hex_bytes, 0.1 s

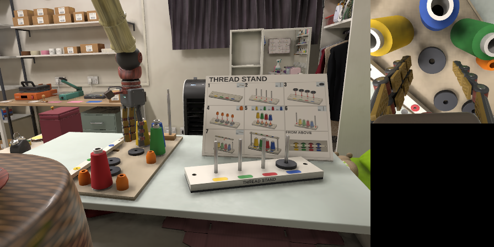R -187 278 888, 0 100 -1, 62 0 -79, 72. Base. Camera 1142, -1 25 97, 100 3 0

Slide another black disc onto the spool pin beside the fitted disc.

7F780386F800800800753800800800
